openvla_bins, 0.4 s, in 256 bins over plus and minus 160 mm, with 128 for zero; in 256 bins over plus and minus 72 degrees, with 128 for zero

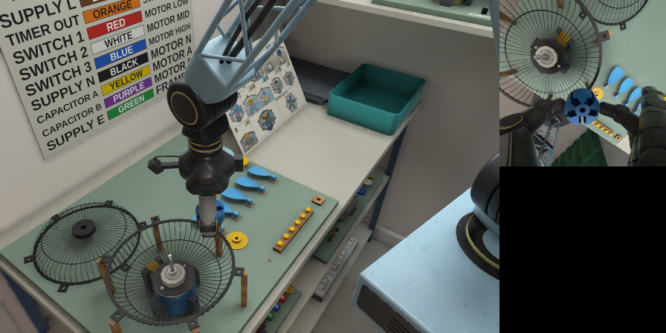R -80 93 792, -3 72 69, -6 -69 72, 51, tips 0 -39 165, 30 108 170, 0 35 163, -30 95 176. Base. Camera 763, 2 -78 -63

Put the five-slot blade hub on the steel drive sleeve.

85 147 78 128 151 146 61 128 128 128 128 128 128 128 128 128 128 128 128 128 128 128
